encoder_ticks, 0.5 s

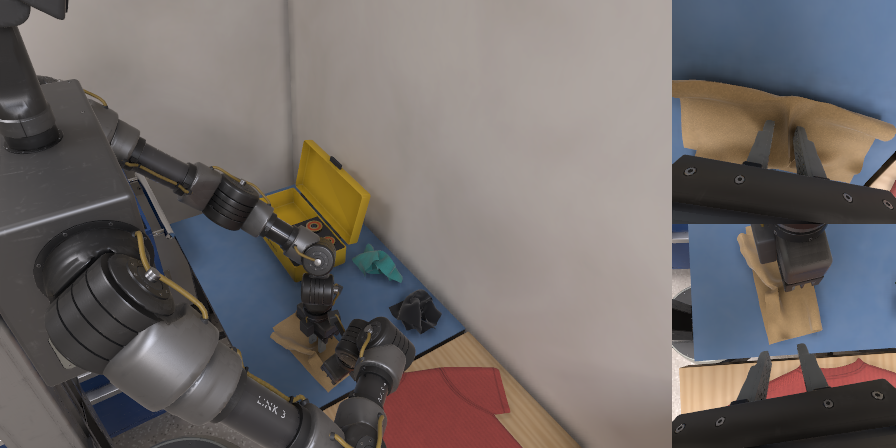R joints 34 31 -54 90 -67 -30 20, 450 -153 103, 7 37 -93, 98 15 13, 34. L joints 49 -10 -86 34 -59 -30 135, 470 -11 13, 0 0 -100, 19 -98 0, 26. Torso joints 932. Base. Camera 88 -672 1072, 41 64 -65, 85 -52 3
2429,2399,1428,3073,1281,1702,2278,34,2604,1930,1065,2435,1374,1708,3589,26,932,0,0,2048

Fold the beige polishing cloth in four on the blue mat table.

2430,2399,1428,3072,1280,1703,2278,34,2602,1932,1064,2436,1377,1709,3588,15,931,0,0,2048
